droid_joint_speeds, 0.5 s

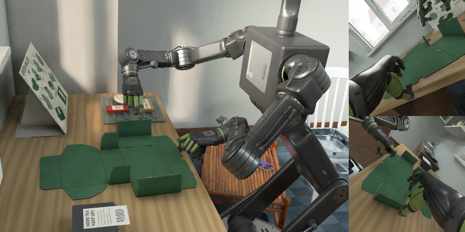R joints 53 42 -48 82 102 -80 -64, 492 -169 118, -1 14 -99, -4 99 14, 70, tips 17 -1 123, 19 100 124, 5 67 117, -10 40 66, -21 39 60. L joints 47 18 -114 122 -30 -115 105, 343 30 30, 54 4 -84, -84 -5 -55, 29, tips 16 -17 107, 16 -77 108, 6 -44 74, -10 -40 66, -22 -39 60. Torso joints 393. Base. Camera 699 1161 739, -24 -87 -42, -97 23 7

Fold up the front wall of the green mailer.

[0.00, 0.00, 0.00, 0.00, 0.00, 0.00, 0.00, 0.00, -0.001, -0.005, -0.002, 0.005, 0.003, 0.000, 0.002, 0.031, 0.001, 0.000, 0.000, 0.000, 0.000, 0.000, 0.000, 0.00, 0.00, 0.00, 0.00, 0.00, 0.00, 0.00, 0.70, 0.000, 0.000, 0.000, 0.000, 0.000, 0.000, 0.000, 0.000, 0.000, 0.000, 0.000, 0.000, 0.000, 0.000, 0.000, 0.000, 0.000, 0.000, 0.000]
